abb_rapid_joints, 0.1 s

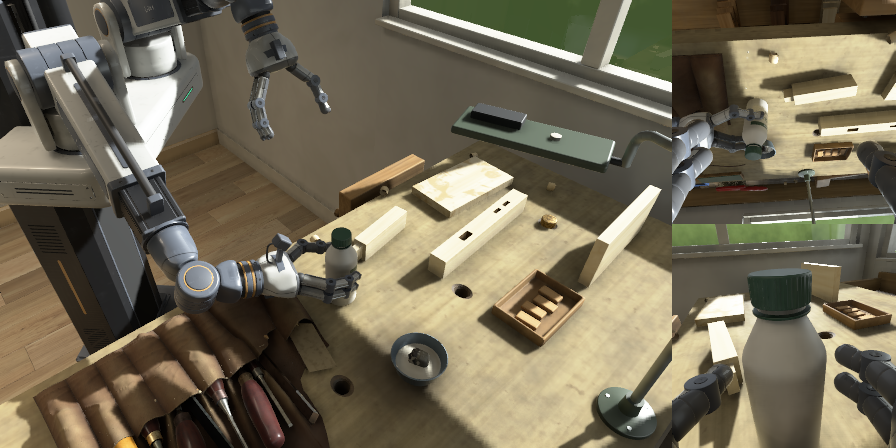R joints 48 66 67 85 -73 -22, 562 -387 82, 86 47 -19, 47 -88 0, 76, tips 0 -47 145, 12 46 147, -12 46 147. L joints -41 109 42 0 -79 -99, 470 -200 261, 37 -33 -87, 76 65 8, 110, tips 0 64 146, 12 -63 147, -12 -63 147. Torso joints 715. Camera 599 -995 680, -5 77 -64, 100 7 0
T_ROB_R: MoveAbsJ [47.6,66.4,67.1,85.2,-72.8,-21.7], vmax, fine, tool0;
T_ROB_R: g_MoveTo 76.2;
T_ROB_R: Set_thumb [0.0,-47.4,145.3];
T_ROB_R: Set_index [11.5,45.7,147.0];
T_ROB_R: Set_middle [-11.5,46.0,146.7];
T_ROB_L: MoveAbsJ [-41.3,108.9,41.7,0.2,-79.0,-99.2], vmax, fine, tool0;
T_ROB_L: g_MoveTo 110.0;
T_ROB_L: Set_thumb [0.0,64.2,145.5];
T_ROB_L: Set_index [11.5,-63.0,146.8];
T_ROB_L: Set_middle [-11.5,-62.7,147.0];
Set_torso [715.0];

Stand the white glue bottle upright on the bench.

T_ROB_R: MoveAbsJ [49.5,66.8,62.0,84.4,-74.6,-21.4], vmax, fine, tool0;
T_ROB_R: g_MoveTo 83.6;
T_ROB_R: Set_thumb [0.0,-51.0,145.2];
T_ROB_R: Set_index [11.5,49.6,146.9];
T_ROB_R: Set_middle [-11.5,49.8,146.6];
T_ROB_L: g_MoveTo 110.5;
T_ROB_L: Set_thumb [0.0,64.5,145.5];
T_ROB_L: Set_index [11.5,-63.4,146.7];
T_ROB_L: Set_middle [-11.5,-63.1,146.9];
